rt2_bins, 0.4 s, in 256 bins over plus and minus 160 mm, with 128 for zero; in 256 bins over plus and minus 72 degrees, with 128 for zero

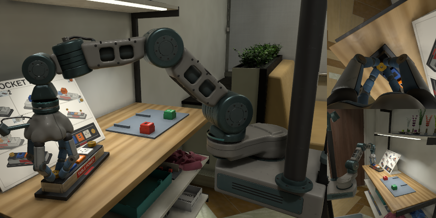R 436 521 62, 0 0 -100, 45 -89 0, 20, tips 0 -19 156, 19 0 156, 0 20 156, -20 0 156. Base. Camera -160 871 392, 56 -78 -26, -82 -58 -2

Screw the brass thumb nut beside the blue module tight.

0 128 128 129 128 128 128 221 128 113 135 151 128 141 128 150 141 104 128 142 128 128 128
